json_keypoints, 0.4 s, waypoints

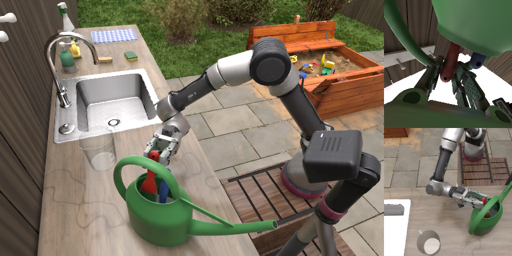R 306 528 265, -79 51 33, -56 -82 -7, 29. Camera -98 604 760, 67 -30 -68, -35 -93 6
{"arm": {"points": [401.0, 466.2, 224.9, 320.3, 548.3, 266.8, 292.4, 507.7, 263.5]}}

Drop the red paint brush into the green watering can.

{"arm": {"points": [411.8, 480.2, 217.8, 321.3, 555.7, 247.5, 300.6, 522.2, 243.6]}}
